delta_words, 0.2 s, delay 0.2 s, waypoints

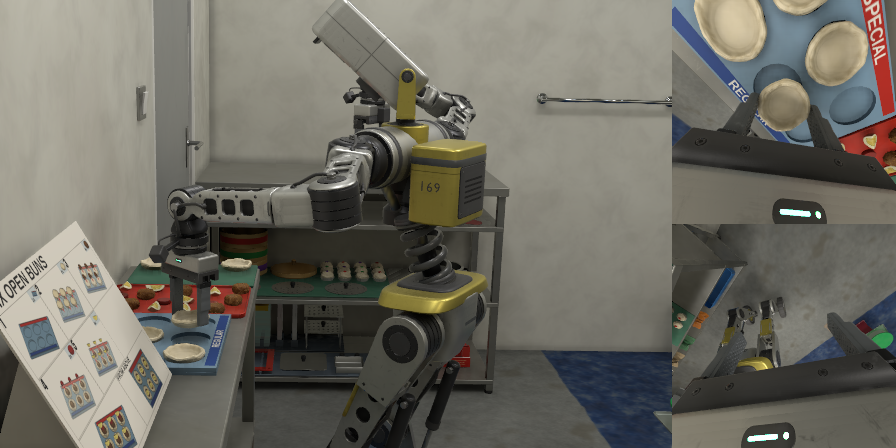R 98 294 2268, 0 100 0, 52 0 85, 110. L -256 512 1547, 0 100 0, -73 0 68, 65. Camera 1429, 1 21 98, 100 -3 0

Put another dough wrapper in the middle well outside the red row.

R down 1 tipaway 0 L right 1 up 1 near 13 tipaway 0 close 1
